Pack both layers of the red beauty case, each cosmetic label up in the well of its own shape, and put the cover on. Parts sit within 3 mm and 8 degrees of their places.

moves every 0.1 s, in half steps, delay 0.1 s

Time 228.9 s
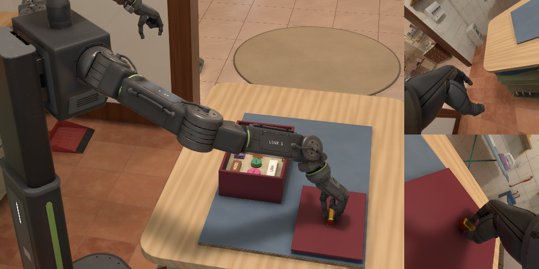C533 R581787590489598481597507477005t513526604i513551605m505537555r492534549l482534544e494716584 L452739773500600500409500458032t513492604i512430606m505463562r491466555l482467550e360699792

Re492528498
Rm500501499r500501499e492532500
Re490534500
Re489540502
Re491548506
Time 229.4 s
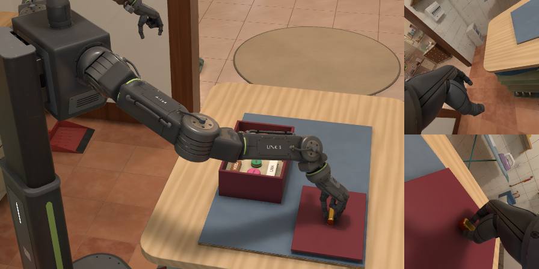C533 R581787590489598481597507477006t513526604i513551605m505538553r492535548l482535543e493721584 L452739773500600500409500458032t513492604i512430606m505463562r491466555l482467550e360699792

Rr499501499e488554510
R498494500e488548510
R498486500e493528507
R498470502e496500497
R495446503e500472488
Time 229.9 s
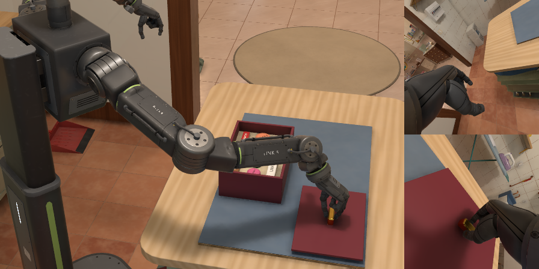C533 R581786590489598481597507477006t513526604i513551605m505538553r491536547l482535543e490730585 L452739773500600500409500458032t513492604i512430606m505463562r491466555l482467550e360700792

R488426510
R477410524
R463404544502500498500
R449402565
R436406579503500496500
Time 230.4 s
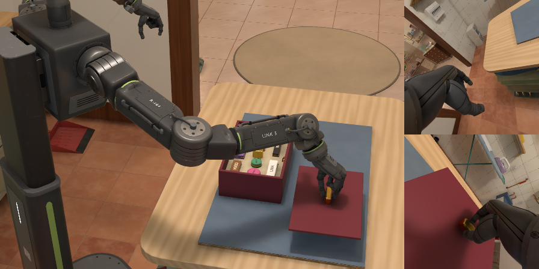C533 R576768596490598482597506477006t512526604i513551605m505538553r491536547l482535543e489717578 L452739773500600500409500458032t513492604i512430606m505463562r491466555l482467550e360699792

R429418594e498342489
R421438601504498499500e500360502
R419462602e504410513
R420478596506500499500e504426519
R423490593e512430531
